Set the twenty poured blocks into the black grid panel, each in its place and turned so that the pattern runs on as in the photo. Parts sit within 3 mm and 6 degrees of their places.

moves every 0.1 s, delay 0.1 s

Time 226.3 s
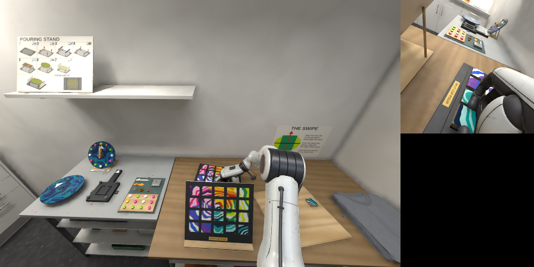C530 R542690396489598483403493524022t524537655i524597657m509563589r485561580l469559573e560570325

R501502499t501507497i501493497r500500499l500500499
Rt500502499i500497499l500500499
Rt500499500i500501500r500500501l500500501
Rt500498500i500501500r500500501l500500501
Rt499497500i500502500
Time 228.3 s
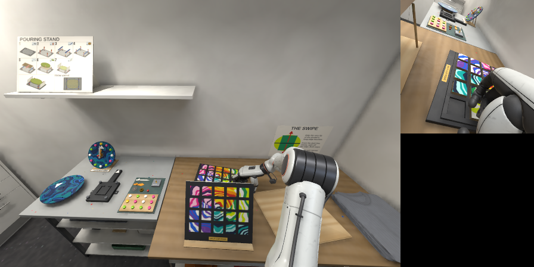C530 R570684393487599490413494549027t524533655i523600656m509561605r486558593l470556585e570563314

R552499490501515497500
R554499490501515497500
R554499490501515497500
R554499490502515497500
R552500490501514497500
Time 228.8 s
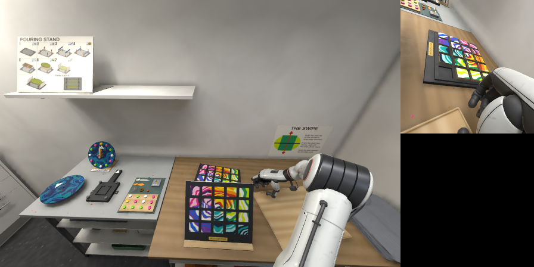C530 R602684388489599496432496573027t524533655i523600656m509561605r486557594l470556585e582562305

R553500490501514496500
R552499491501515496500
R552498490501515496500
R552498491500515496500
R552499491500515496500
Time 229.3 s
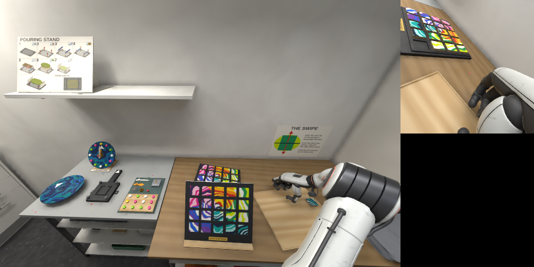C530 R629684383493600499453497588027t524533655i523600656m509561605r486557594l470556585e589564300

R552500491500514496500
R552503491500515496500
R550507491500515496500
R545509492500513496500
R538510494500510497500
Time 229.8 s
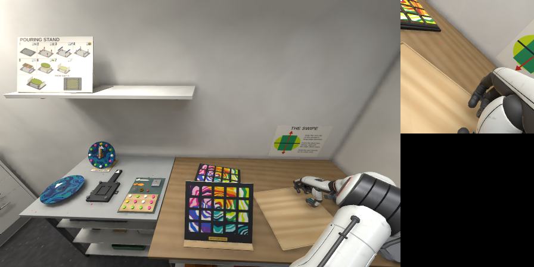C530 R660686378498600500482500598027t524533655i523600656m509561605r486557594l470556585e599572297

R526508496500507497500
R515506498501505497500
R506502500
hold
R499499500
